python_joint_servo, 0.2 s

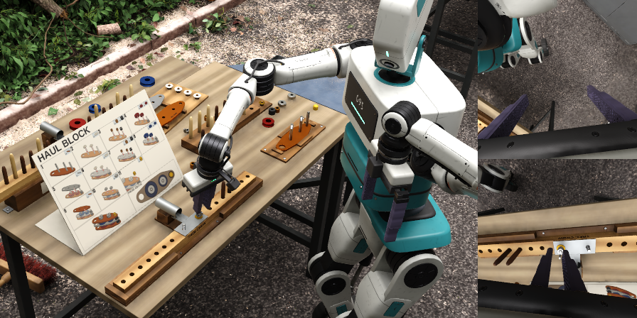R joints 87 -1 -98 58 -99 94 -57, 541 -36 87, 5 -26 -96, 89 44 -7, 21. L joints 30 110 13 140 -44 102 -129, 204 312 322, 0 0 -100, 0 100 0, 128. Torso joints 375. Base. Camera 783 1318 1319, -19 -77 -61, -98 21 5
right.servo_j([1.511, -0.025, -1.702, 1.007, -1.734, 1.633, -0.999])
right.gripper.move(0.021)
left.servo_j([0.526, 1.923, 0.220, 2.438, -0.772, 1.776, -2.245])
left.gripper.move(0.128)
torso.move(0.375)
base.move(0.000, 0.000, 0.000)

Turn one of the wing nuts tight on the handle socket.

right.servo_j([1.496, 0.084, -1.646, 1.129, -1.681, 1.558, -1.272])
